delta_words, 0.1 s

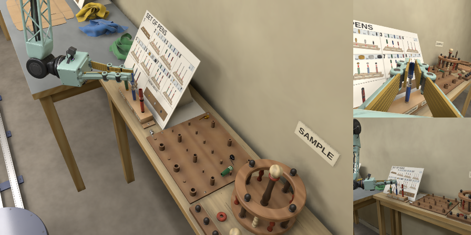R -187 715 937, 98 0 -19, -19 0 -98, 14. Camera 869, 0 71 71, 100 0 0

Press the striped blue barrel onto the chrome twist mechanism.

R down 2 close 14
